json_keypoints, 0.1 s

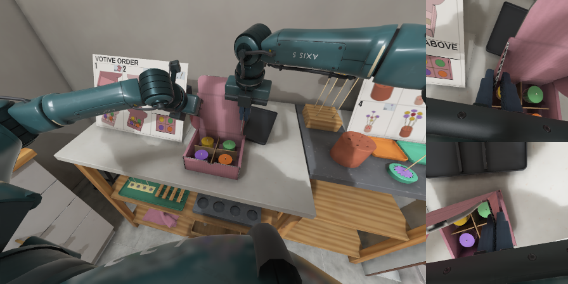R 538 42 181, 22 -1 -98, -5 -100 0, 2. L 530 208 174, 71 -4 -70, -6 -100 0, 12. Base. Head 16 44. Camera 108 22 476, 69 19 -70, 27 -96 0
{"right": {"points": [512.2, 43.4, 297.8, 538.5, 52.8, 180.6, 537.5, 30.7, 180.7]}, "left": {"points": [444.4, 213.4, 258.4, 528.5, 192.1, 173.9, 530.5, 224.3, 174.0]}, "base": [0.0, 0.0, 0.000], "head": [0.272, 0.772]}

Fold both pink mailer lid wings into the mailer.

{"right": {"points": [512.1, 43.9, 297.9, 538.7, 51.5, 180.7, 537.8, 31.5, 180.9]}, "left": {"points": [444.6, 210.5, 259.9, 527.6, 176.2, 175.4, 531.8, 232.2, 175.5]}, "head": [0.270, 0.773]}
